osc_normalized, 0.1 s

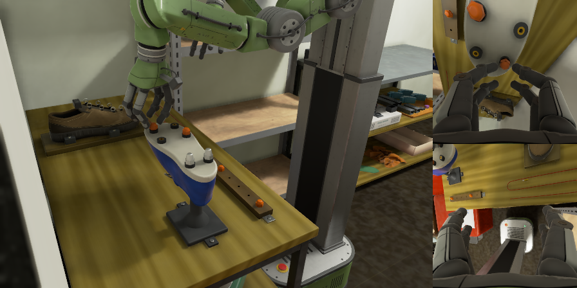R 344 -164 268, 37 32 -87, 0 -94 -34, 126, tips 18 -74 147, 18 74 147, -18 74 147, -18 -74 147. L 645 131 201, 7 -16 -98, 94 35 1, 23, tips 18 19 146, 18 -20 146, -18 -19 147, -18 19 146. Base. Camera 872 878 538, -43 -77 -47, -88 47 2

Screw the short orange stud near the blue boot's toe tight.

[0.000, 0.000, 0.000, 0.000, 0.000, 0.000, -1.00, 0.000, 0.000, 0.000, 0.000, 0.000, 0.000, 0.000, 0.000, 0.000, 0.000, 0.000, 0.000, 0.011, 0.018, 0.000, -0.003, -0.006, 0.338, 0.63, 0.000, 0.000, 0.000, 0.000, 0.000, 0.000, 0.000, 0.000, 0.000, 0.000, 0.000, 0.000, 0.000, 0.000, 0.000]
